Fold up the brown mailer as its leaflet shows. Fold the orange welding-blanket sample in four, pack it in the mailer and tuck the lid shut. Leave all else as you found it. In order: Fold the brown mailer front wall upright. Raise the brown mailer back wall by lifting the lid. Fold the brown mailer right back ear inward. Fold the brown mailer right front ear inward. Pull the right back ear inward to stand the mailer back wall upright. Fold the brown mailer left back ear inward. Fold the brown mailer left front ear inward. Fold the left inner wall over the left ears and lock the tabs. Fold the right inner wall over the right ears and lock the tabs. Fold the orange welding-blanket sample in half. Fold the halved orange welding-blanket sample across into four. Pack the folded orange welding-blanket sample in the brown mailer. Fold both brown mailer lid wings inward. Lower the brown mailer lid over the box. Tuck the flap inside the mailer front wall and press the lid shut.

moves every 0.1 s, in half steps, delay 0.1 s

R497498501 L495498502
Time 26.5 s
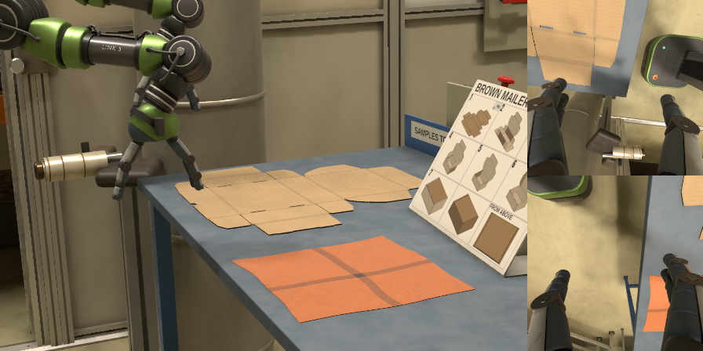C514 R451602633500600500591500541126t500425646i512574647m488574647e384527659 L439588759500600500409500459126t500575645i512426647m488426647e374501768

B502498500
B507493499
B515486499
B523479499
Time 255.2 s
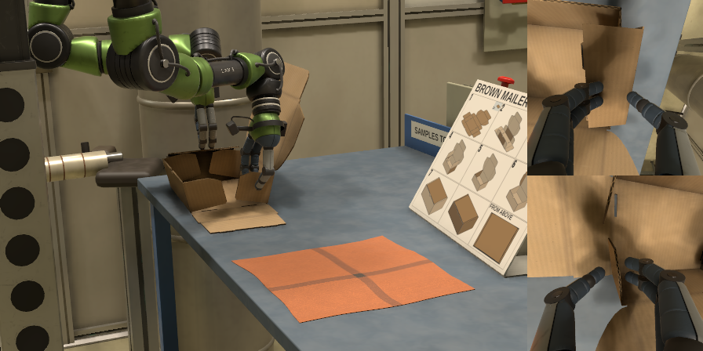C514 R492618705477596516461476589027t500477645i512522647m488521647e446547644 L461608761500600500471500596032t500525645i512475647m488476647e380546736

Rt500504500i500496500m500496500
Rt500503501 Lm500499500
Rt500501500i500499500m500499500
Rt500501500i500499500m500498500
Rm500499500
Rt500504499i500497499m500496499 Li500501500
Rt500501500i500499500m500501500
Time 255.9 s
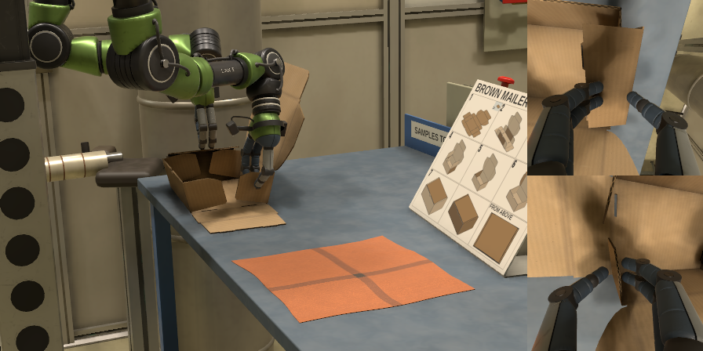C514 R492618705477596516461476589015t500484644i512516646m488515646e446547644 L461608761500600500471500596032t500525645i512476646m488476647e380546736

Rt500502499i500498499m500497499
Rt500500501i500499501m500499501
Rt500501500i500499500m500499500
Rt500504499i500497499m500497499
Rt500499500i500500501m500499500
Rt500503499i500497499m500497499
Rt500498501i500501501m500501501
Rt500503499i500498499m500498499
Rt500499502i500499501m500499501
Rt500502501i500497500
Rt500498501i500501501m500501501
Rt500504499i500497499m500497499
Rt500501500i500499500m500499500
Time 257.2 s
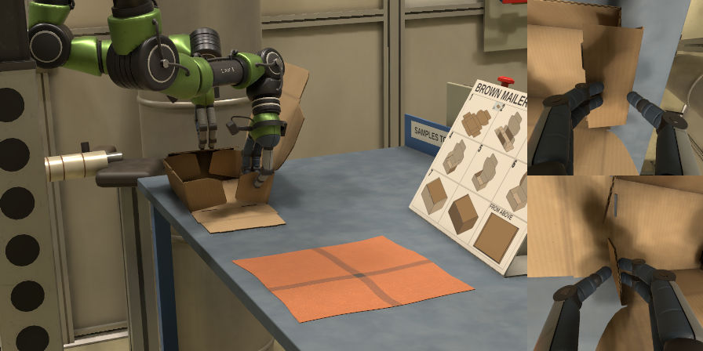C514 R492618705477596516461476589009t500486645i512513646m488512647e446547644 L461608761500600500471500596032t500525645i512476646m488476647e380546736

Rt500505499i500497499m500496499
Rt500503501i500496501m500496501
Rt500504501
Rt500498501i500496501m500501501
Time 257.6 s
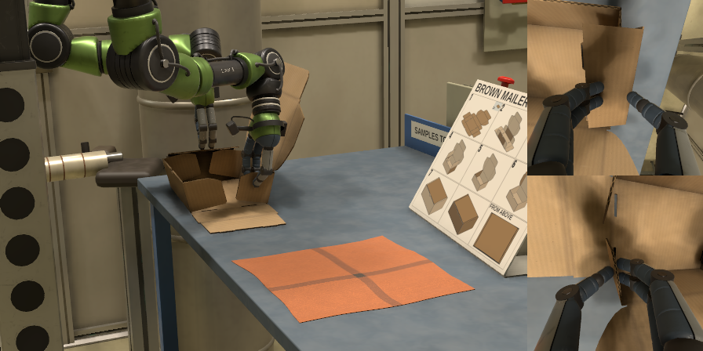C514 R492618705477596516461476589002t500490645i512510646m488509647e446547644 L461608761500600500471500596032t500525645i512476646m488476647e380546736

Rt500501500m500498499
Rt500505498i500497499m500495498
Rt500510496i500495497m500492497 Lm500500501
Rt500512494i500493496m500491496
Rt500510495m500491496
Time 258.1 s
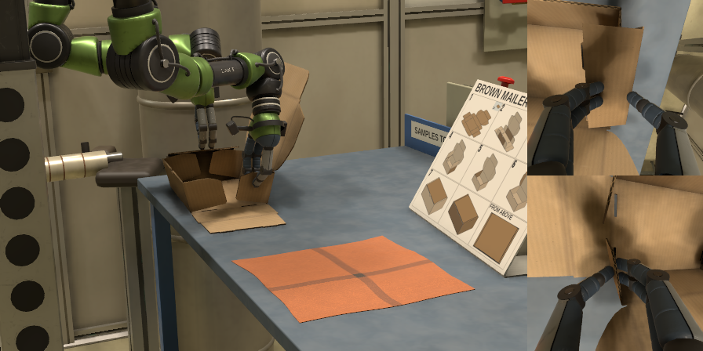C514 R492618705477596516461476589000t500491645i512507647m488508647e446547644 L461608761500600500471500596032t500525645i512476646m488476647e380546736

Rt500510495m500490496
Ri500492497 Lm500499500
Rt500510496
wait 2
R496500498500500496500
R494500499502500492500
R490502497504500489500
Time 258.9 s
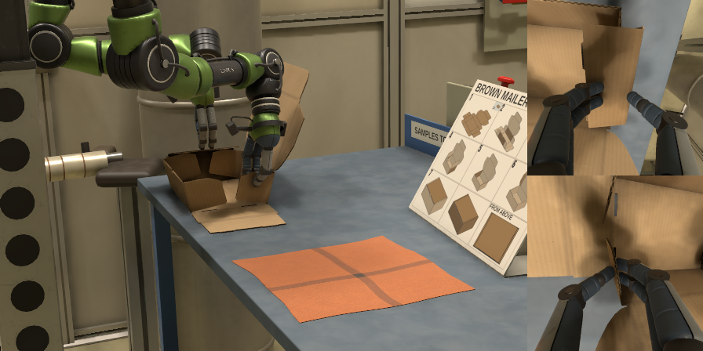C514 R492618705479596516460477589000t500492645i512507647m488508647e446547644 L461608761500600500471500596032t500525645i512476646m488476647e380546736

R489504496505500487500
R487504495504500484500
R487504495505500482500
R487506495505500482500
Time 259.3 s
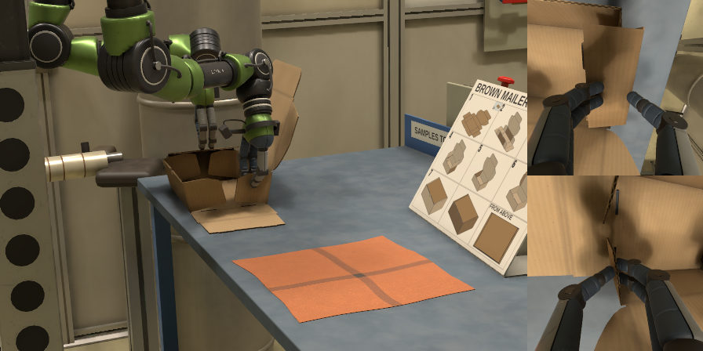C514 R491619704487597518458478588000t500492645i512507647m488508647e443547640 L461608761500600500471500596032t500525645i512476646m488476647e380546736

R489506496506500485500
R489506496506500485500 Lm500499500
R490504497505500487500
R490504497504500489500
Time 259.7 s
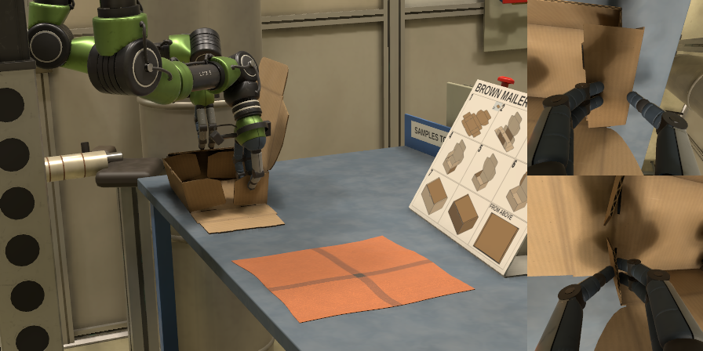C514 R489620704496598522456479587000t500492645i512507647m488508647e439547635 L461608761500600500471500596032t500525645i512476646m488476647e380546736

R495502497502500492500
hold
hold
hold
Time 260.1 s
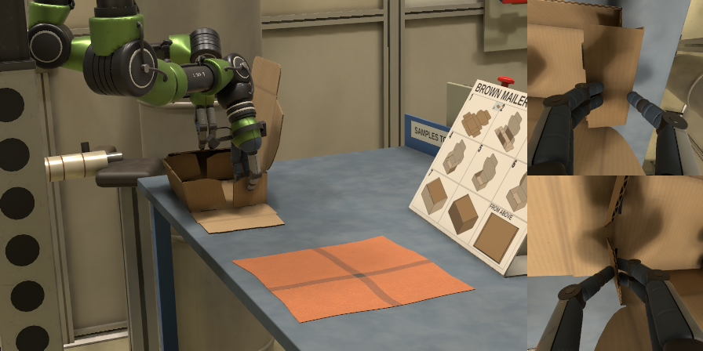C514 R489620703501597523455480587000t500492645i512507647m488508647e438547633 L461608761500600500471500596032t500525645i512476646m488476646e380546736

hold
hold
R496502500
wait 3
L493498501494500499500t500501500i500499500m500498501
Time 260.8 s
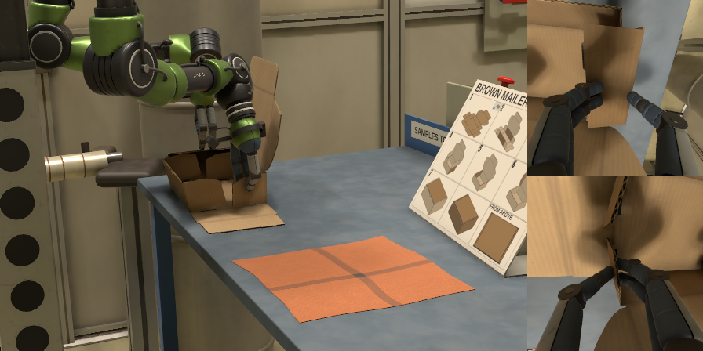C514 R488620704501597523455480587000t500492645i512507647m488507647e438547633 L461608761500600500471500596032t500525645i512476646m488476646e380546736

L486496504489500496500t500503500i500496500m500495500
L482496504484500496500m500494500
L481498501485500494500t500504500i500496500m500494500
L480500498487500495500t500504500i500496500m500497500
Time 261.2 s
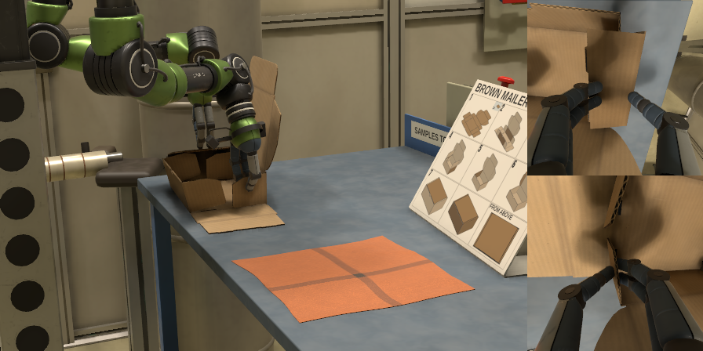C514 R488620704501597523455480587000t500492645i512507647m488507647e438547633 L460608761501600496471505596035t500527645i512475646m488474647e378545734

L480502498487500495500t500504500i500496500m500497500
L481504501486500497500t500504500i500496500
L481506501484500496500t500504500i500496500m500497500
L479508500484500496500m500497500
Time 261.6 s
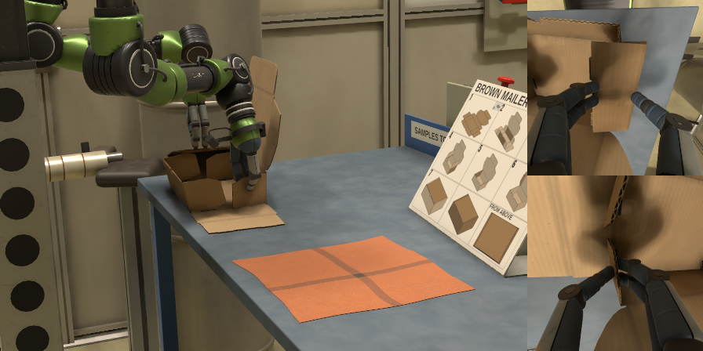C514 R488620704501597523455480587000t500492645i512507647m488507647e438547633 L457608761504599487471514595044t500531645i512470647m488469647e375544732

L480508498484500496500t500504500i500496500m500496500
L480512498481500494500i500496500m500495500
L482516499475500491500m500495500
L487518499471500491500m500496500
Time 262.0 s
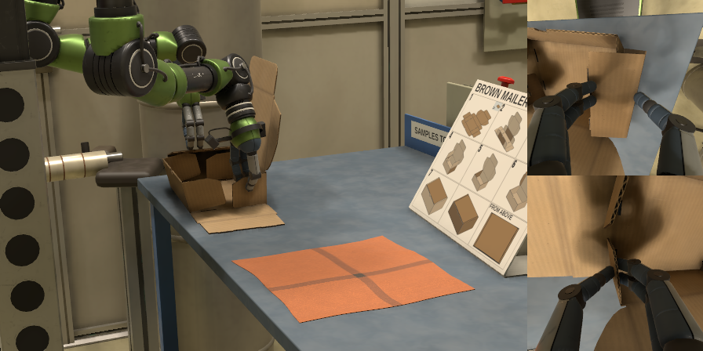C514 R488620704501597523455480587000t500492645i512507647m488507647e438547633 L453610761507597475472526592053t500536645i512466646m488466646e374544728

L492516498471500491500t500501500
L496514498473500492500m500499500
L499514497475500491500i500502500m500503500
L502510492487500495500t500493500i500505500m500505500
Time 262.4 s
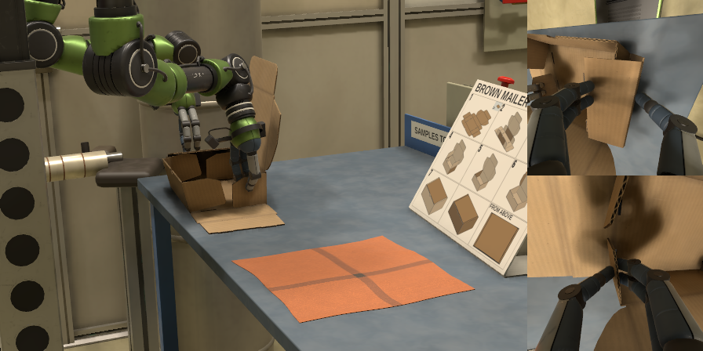C514 R488620704501597523455480587000t500492645i512507647m488507647e438547633 L452613761512590459474543586058t500538645i512463646m488462646e376544724

L503508486502498496500t500492499
L504506480515496497500t500492499i500507500m500505500
L504506477523496496500t500491498i500508499m500507499
L502506476525496496500t500492499i500509499m500507499
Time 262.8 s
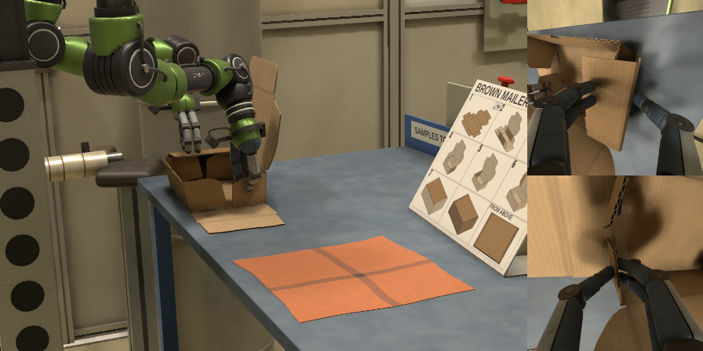C514 R488620704501597523455480587000t500492645i512507647m488507647e438547633 L453614759515589456474546585049t500532645i512466647m488466647e376544724

L502508476527494492500
L502510476528494490500t500497500i500506499m500503500
L503512479528494490500t500499500m500501500
L502514480528496490500t500501501i500505500m500499501
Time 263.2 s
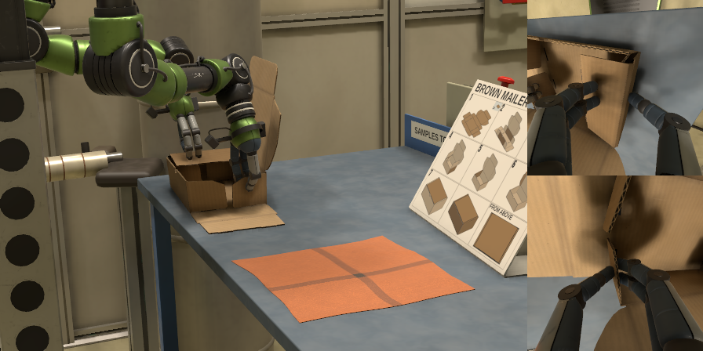C514 R488620704501597523455480587000t500492645i512507647m488507647e438547633 L453615755520594471473534590039t500526644i512468646m488472646e367542726

L501518482525496491500i500503501
L501524487523496492500t500501500i500501501m500498500
L500530491518496492500t500502500i500498502m500497500
L500532496516498491500t500503500i500498502m500496500
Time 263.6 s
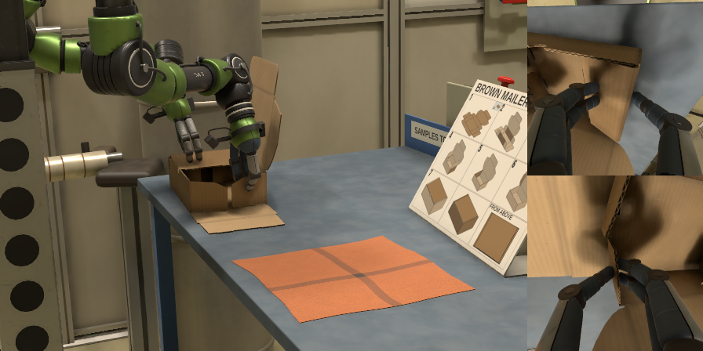C514 R488620704501597523455480587000t500492645i512507647m488507647e438547633 L454616753526595485472522593043t500531645i512470644m488471647e361540732

L499536497514498492500i500497504
L498534499512498495500
L497534501i500496508
Li500495509
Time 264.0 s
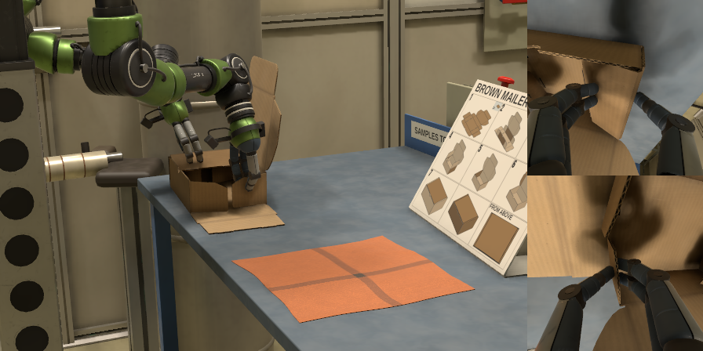C514 R488620703501597523455480587000t500492645i512507647m488507647e438547633 L454616752531594490472519594048t500534645i512470640m488468646e359539734

Li500494510
hold
L499534502t500501500i500491510m500499500
L499528502503500506500i500490510
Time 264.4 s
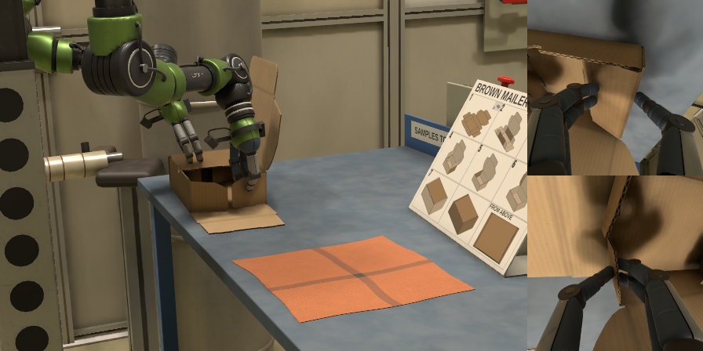C514 R488620703501597523455480587000t500492645i512507647m488507647e438547633 L454616752532594490473519594048t500535645i512471641m488467646e358539734

L501520503499500511500t500502500i500489509m500498500
L501510503495500513500i500497505m500498500
L501498503492502511500t500498500i500497500m500501500
L501492503488502509500t500494499i500501497m500504499
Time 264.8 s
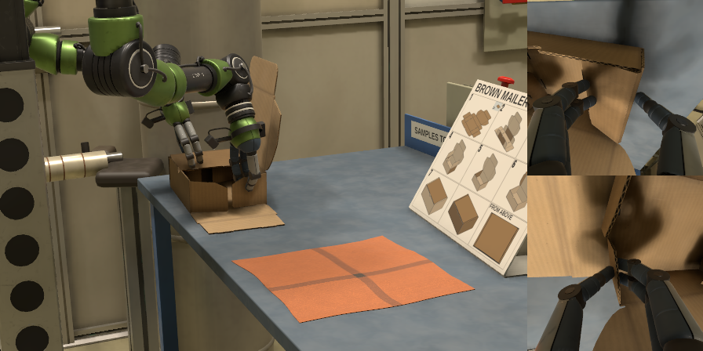C514 R488620703501597523455480587000t500492645i512507647m488507647e438547633 L454617752528595486472522593058t500536645i512457650m488466646e361540732

L500486504482504508500i500502496
L501482507480504507500
Ri500491496m500492497 L500482509478504506500t500494500i500504499m500505500
L499484511477504504500t500493499i500504499m500505500
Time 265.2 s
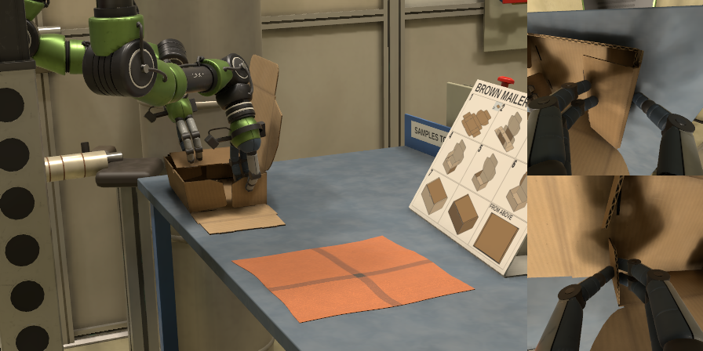C514 R488620703501597523455480587000t500492645i512508647m488507647e438547633 L454615753522594475473530591051t500533645i512459647m488469646e365541728

R500500500 L499488511477504504500m500505500
Lt500494499i500504500m500505500
L498496504
hold
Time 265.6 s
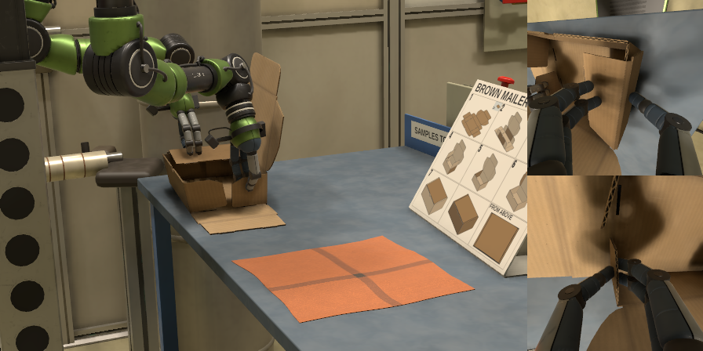C514 R488620703501597523455480587000t500492645i512508647m488506647e438547633 L454613755519591463474541587042t500527644i512463646m488474646e370542725

L498498499500500500500t500498500
hold
L499500497t500499500
L500504496507500499500t500499500m500499500
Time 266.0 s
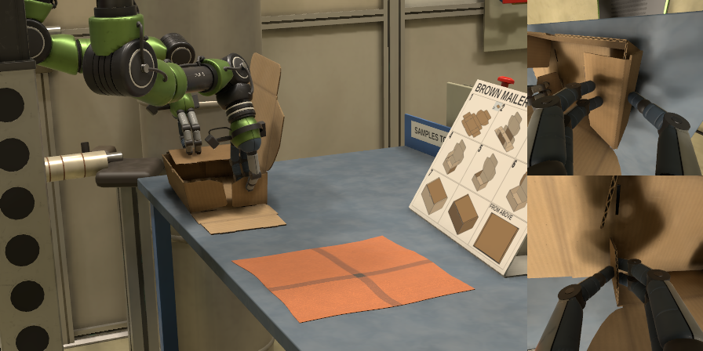C514 R488620704501597523455480587000t500492645i512508647m488506647e438547633 L453613755519591463474541587039t500526644i512465647m488476646e370542725

L502508492517498498500t500501500i500499500
L501510489523496496500t500502500i500497500m500497500
L499512490523496496500t500503500i500496500m500496500
L499512490519496494500t500504500i500495500m500495500
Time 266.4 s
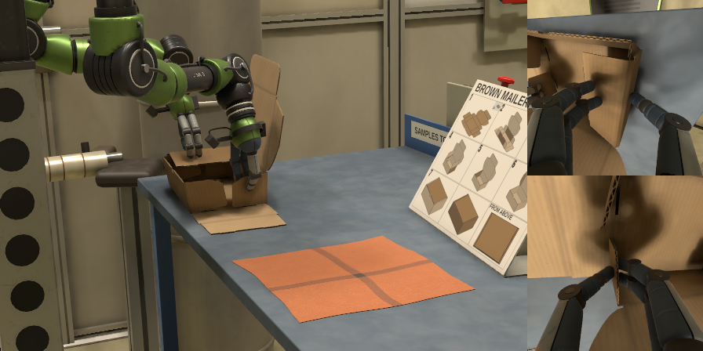C514 R488620704501597523455480587000t500492645i512508647m488507647e438547633 L454614754520594471473533590043t500529645i512463647m488474646e367542727

L499514493519498494500i500496500
L499514493517498494500t500505500i500499500m500493500
L498514495516498493500t500504500i500503500
L498514495514498492500i500505500
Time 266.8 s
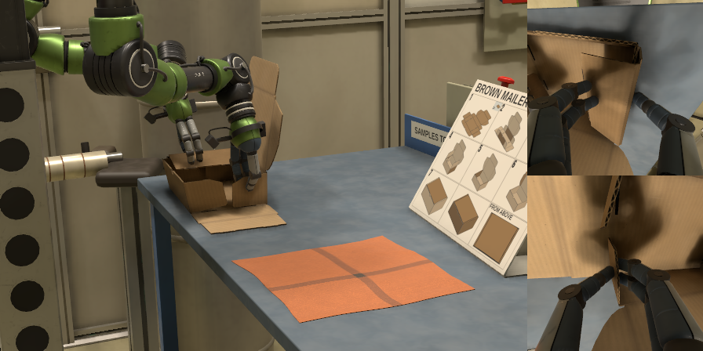C514 R488620704501597523455480587000t500492645i512507647m488507647e438547633 L454617753524596483472524593052t500534645i512460647m488468646e363541730

L499514497514498492500t500501500i500505500m500497501
L498514499513498493500t500497500i500501500m500502500
L497514501513498493500t500494500i500503500m500505500
L497514501511498492500i500502500
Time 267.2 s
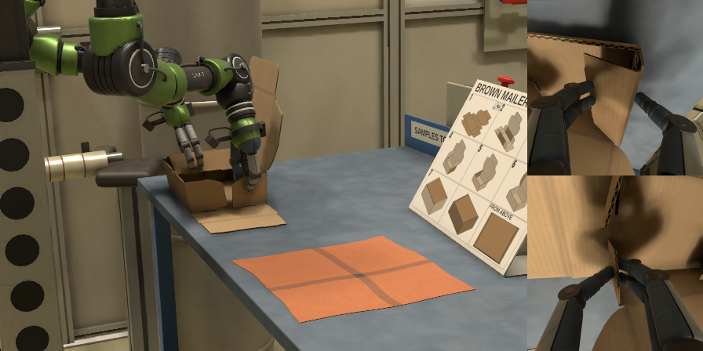C514 R488620704501597523455480587000t500492645i512507647m488507647e438547633 L454619753528595490472518594053t500535645i512463646m488466646e361540734

L496516500511498492500
L496516500510498494500
L497518501510498494500
L496520503509498496500
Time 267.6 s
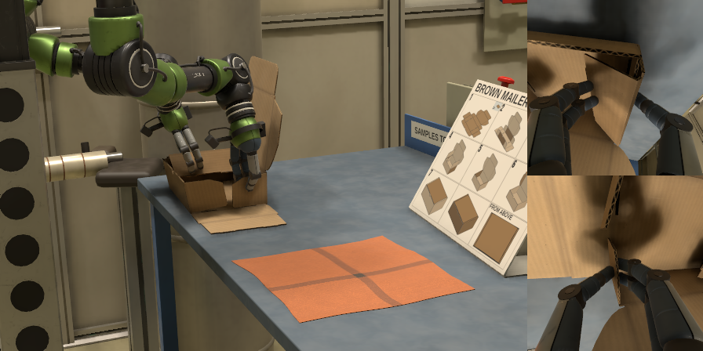C514 R488620703501597523455480587000t500492645i512507647m488507647e438547633 L454621753533594496472514595048t500531645i512462646m488469646e359539736

L500500500500500500500
L498496499
L500498500500500504500
Lt500496500i500506500m500504500
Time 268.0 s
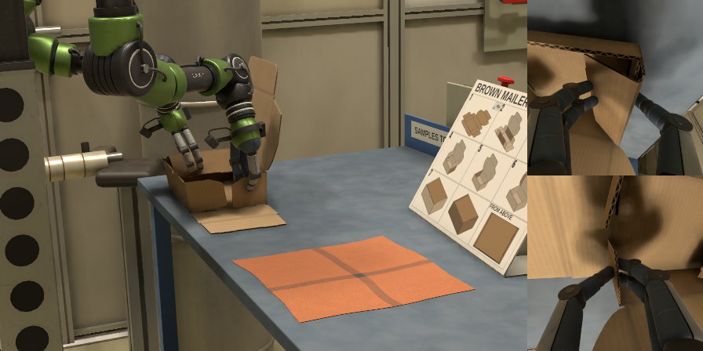C514 R488620703501597523455480587000t500492645i512507647m488507647e438547633 L454621753534594496472514595048t500531645i512462646m488469646e358539736

hold
Lm500504500
L498500499
L496504498504498500500t500499500i500502500m500501500
L495508497506496501500t500501500i500499500m500499500
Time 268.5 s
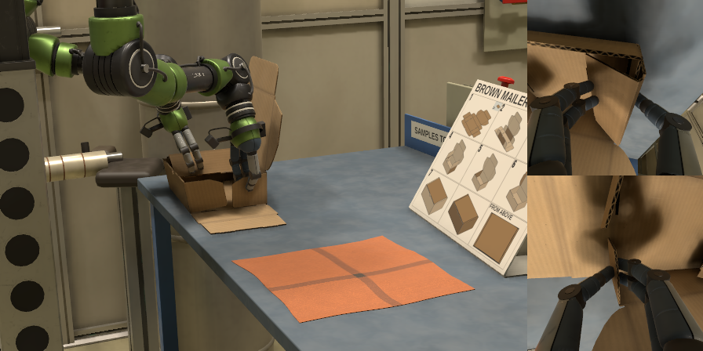C514 R488620704501597523455480587000t500492645i512507647m488507647e438547633 L454621753533594497472513595047t500530645i512463647m488470647e359539737

L493512496507496499500t500502500i500508500
L495516497507498499500i500509500
L494518499507498499500t500495499i500504500m500504500
L495520502507500499500t500493499m500505499
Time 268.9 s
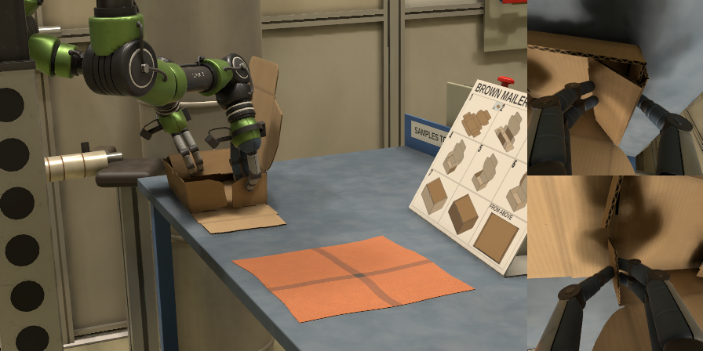C514 R488620704501597523455480587000t500492645i512507647m488507647e438547633 L454621753534594501470510595048t500532646i512465646m488469647e359539739

L494524503507500499500
L493526505507500499500
L493530505508500502500
L500500500499500502500
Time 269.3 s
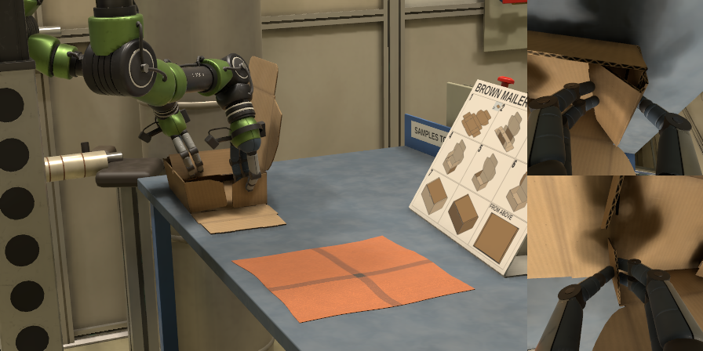C514 R488620703501597523455480587000t500492645i512507647m488507647e438547633 L454622753536593503469509595045t500529645i512464645m488470646e359539740

hold
hold
hold
hold
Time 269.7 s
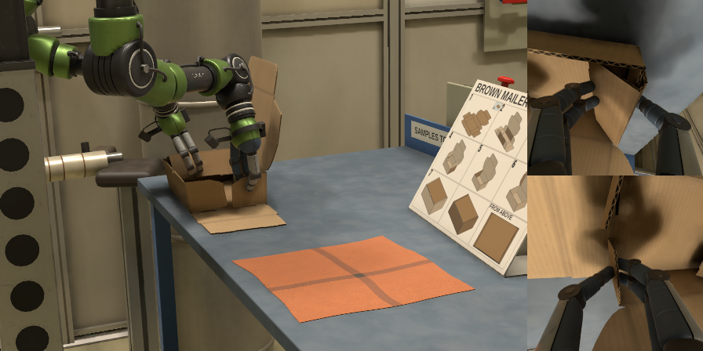C514 R488620703501597523455480587000t500492645i512507647m488507647e438547633 L453622753535594501469510595044t500529645i512465646m488471646e358539739

L501502498503500499500
L500500500500500500500
hold
R500500500 L500500500
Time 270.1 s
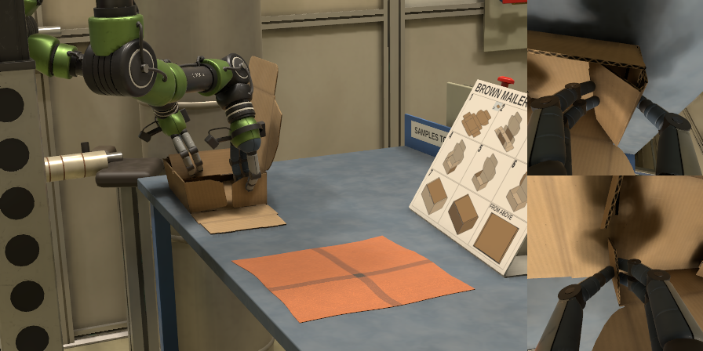C514 R488620704501597523455480587000t500492645i512507647m488507647e438547633 L453622753535594502469510595044t500529645i512465646m488471646e358539740

hold
L500500500500500500500
hold
hold
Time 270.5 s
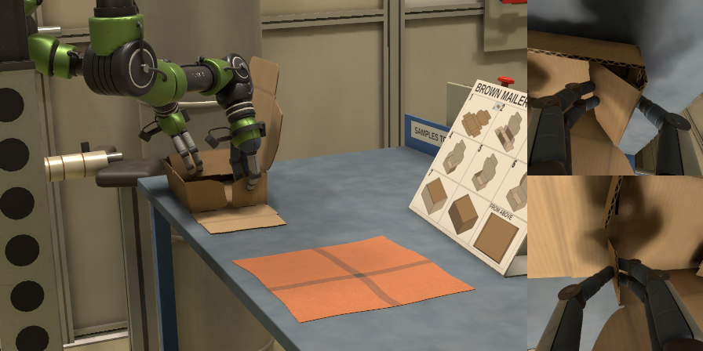C514 R488620704501597523455480587000t500492645i512507647m488507647e438547633 L453622753535594501470510595044t500529645i512465646m488471646e358539739

hold
Lm500502500
L501500498504500502500t500498500i500501500m500501500
L501502498504502505500t500501500i500499500m500499500
L500506500498502504500t500502500i500498500m500498500
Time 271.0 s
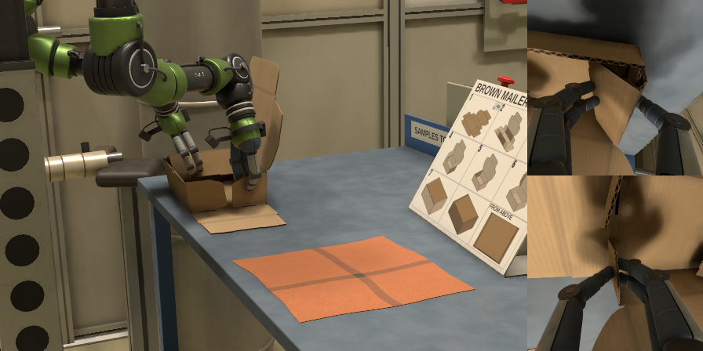C514 R488620704501597523455480587000t500492645i512507647m488507647e438547633 L453622753534594501470510595044t500530646i512465646m488471646e358539739

L498508504490500501500t500500499i500499500m500499500
L496510507483500498500t500501500i500499500m500499500
L496512507479500493500t500504500i500495500m500496500
L497512505475500491500t500508500i500494500m500493500
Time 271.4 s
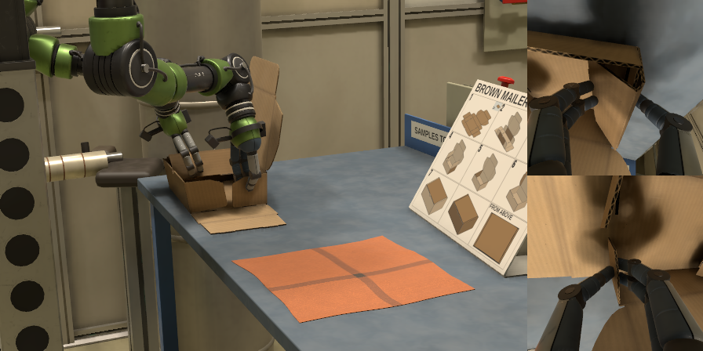C514 R488620704501597523455480587000t500492645i512507647m488507647e438547633 L453623753534594495470516594048t500531645i512462646m488468646e359539736

L498514504473500492500t500505500i500496500m500495500
L499512502474500493500t500502500i500498501m500497501
L499510502481500494500t500498500i500499501m500498501
L500506500487500495500t500494499i500505500m500504500
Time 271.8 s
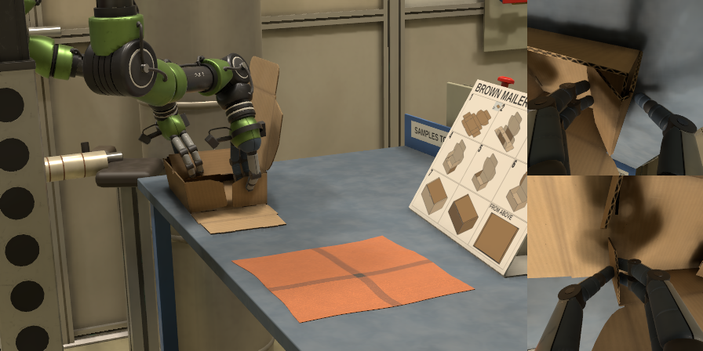C514 R488620704501597523455480587000t500492645i512507647m488507647e438547633 L453625753539590480471532590059t500536645i512457646m488462646e359538727

L500504500m500506500
L499504497i500506500
Lt500496500i500506500m500506500
hold
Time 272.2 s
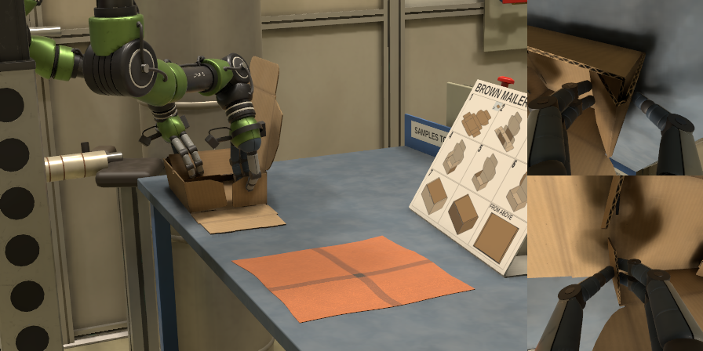C514 R488620704501597523455480587000t500492645i512507647m488507647e438547633 L453626753540588476472536589052t500532644i512460646m488464647e360539724

L498502499t500496500m500505500
Lt500495499i500505499m500506499
Lt500494499m500507499
Lt500493499i500506500m500508499
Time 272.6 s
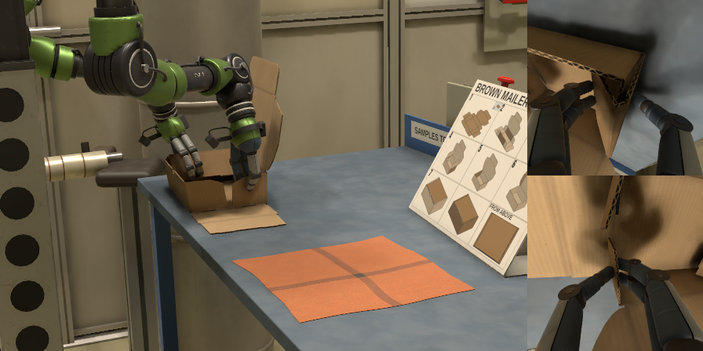C514 R488620704501597523455480587000t500492645i512507647m488507647e438547633 L453626753540589477472536589049t500530645i512463646m488466647e360538724

Lt500492499i500506500
Lt500491498i500507499m500509498
L500502496509498500500t500490498i500508499m500509498
L501504494518498501500t500489498m500510498
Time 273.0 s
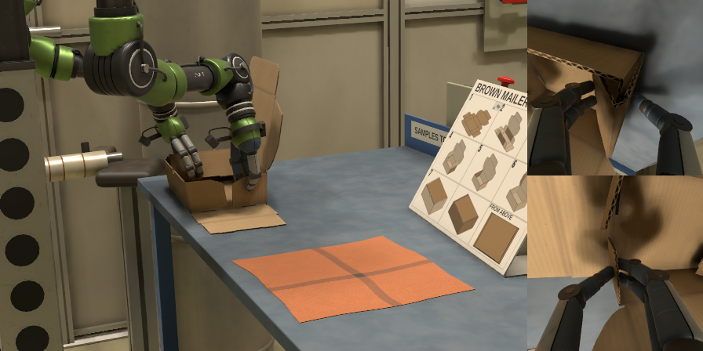C514 R488620704501597523455480587000t500492645i512507647m488507647e438547633 L453626753540589477472536589046t500529644i512464647m488468647e360538724

L500504496522498501500t500488498i500508499m500510498
L498506499522498501500t500488497i500508499m500510498
L499508502520500502500t500486496i500509499m500511498
L499508502520500504500i500510499
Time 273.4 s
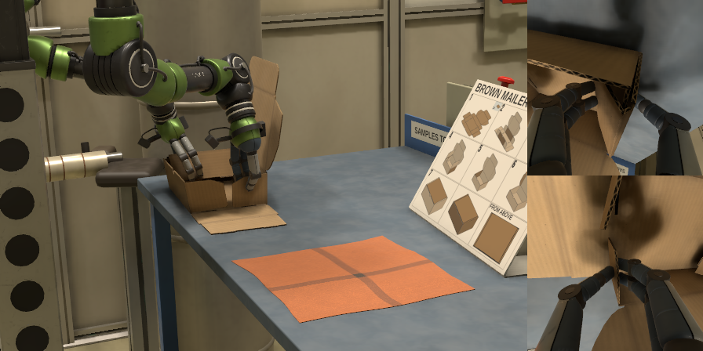C514 R488620704501597523455480587000t500492645i512507647m488507647e438547633 L453626753540591488471525592043t500528645i512466646m488470646e358538730

L498510504519500506500t500486496i500511499m500512498
L497512505521500507500t500486496i500512499
L496514507521500507500
L495514509523500508500t500486496i500513499m500514498
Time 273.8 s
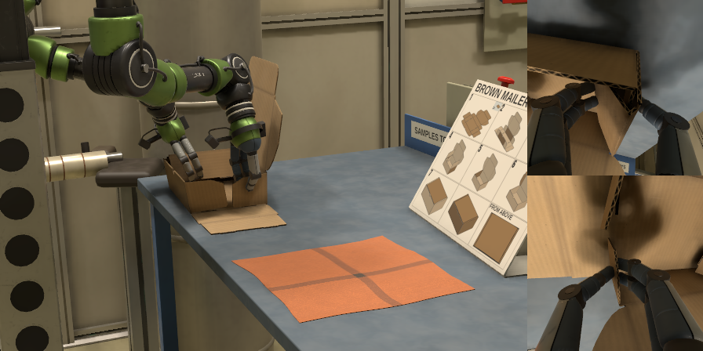C514 R488620703501597523455480587000t500492645i512507647m488507647e438547633 L453626753538592496470516594041t500526644i512466645m488470645e358538735

L495516509522498510500
L496518511522498510500
L495520513512498507500
R501500503 L501502503496500498500
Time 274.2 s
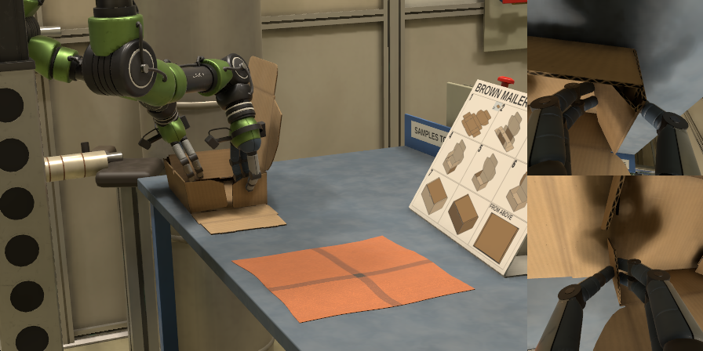C514 R488620703501597523455480587000t500492645i512507647m488507647e438547633 L453626754535593506470505595040t500524644i512465645m488469645e360539740

hold
L500502500
Lt500485494i500514498
hold
